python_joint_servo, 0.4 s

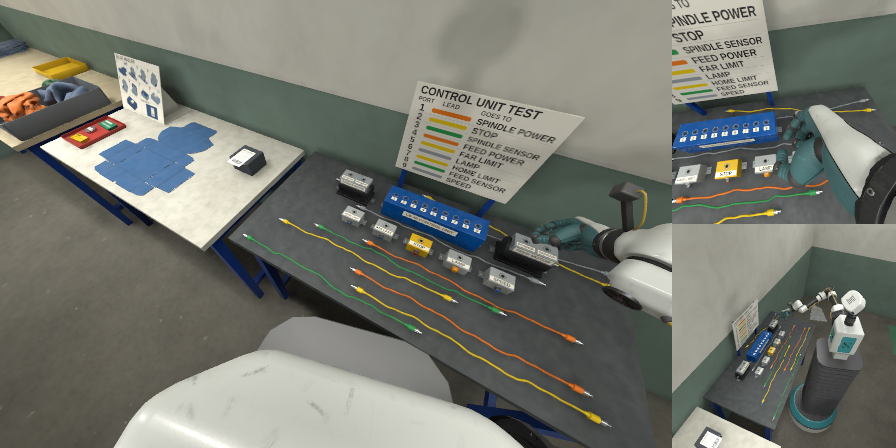R joints -29 98 118 46 -28 114, 473 -376 268, 23 57 -79, 76 -61 -22, 6, tips 18 32 106, 18 62 108, 6 43 74, -10 40 66, -21 39 60. Torso joints 438. Base. Head 15 54. Camera 62 12 731, 56 15 -81, 25 -97 0
arm.servo_j([-0.501, 1.709, 2.064, 0.807, -0.489, 1.987])
arm.gripper.move(0.006)
arm.move_thumb(0.018, 0.032, 0.106)
arm.move_index(0.018, 0.062, 0.108)
arm.move_middle(0.006, 0.043, 0.074)
arm.move_ring(-0.010, 0.040, 0.066)
arm.move_little(-0.021, 0.039, 0.060)
torso.move(0.438)
base.move(0.000, 0.000, 0.000)
head.move(0.253, 0.946)

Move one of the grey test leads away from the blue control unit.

arm.servo_j([-0.426, 1.523, 2.058, 0.906, -0.467, 2.002])
arm.move_middle(0.006, 0.044, 0.074)
arm.move_ring(-0.010, 0.040, 0.067)
